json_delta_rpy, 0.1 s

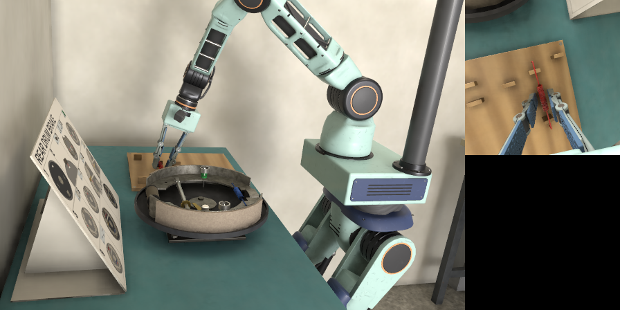R 466 -269 34, 31 0 -95, 95 0 31, 26. Base. Camera 631 1041 514, -26 -91 -32, -96 25 9

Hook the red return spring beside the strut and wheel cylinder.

{"arm": {"position": {"x": 0.2, "y": 0.1, "z": 0.6}, "rotation": {"roll": 0.0, "pitch": 0.0, "yaw": -0.2}, "grip": 0.00}}
